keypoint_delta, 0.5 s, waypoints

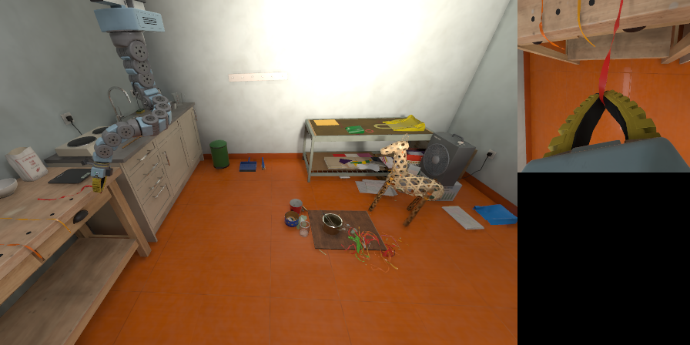R -851 617 836, -32 89 -33, -24 26 93, 0. Base. Camera 1588, -2 54 84, 100 4 0

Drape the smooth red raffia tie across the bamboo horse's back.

R573431474518497484508500490
